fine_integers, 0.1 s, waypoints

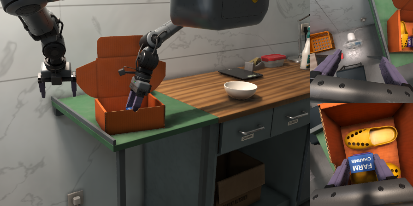R 386 11 83, 14 30 -94, 91 -42 0, 58. L 432 317 204, 39 -27 -88, -57 -82 -1, 94. Base. Camera -669 971 587, 66 -68 -32, -72 -70 1
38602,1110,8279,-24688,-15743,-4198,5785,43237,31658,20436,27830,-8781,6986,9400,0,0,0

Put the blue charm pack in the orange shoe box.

38537,1110,4117,-24761,-15623,-4275,5013,43231,31648,20439,27822,-8781,6989,9400,-42,57,-9
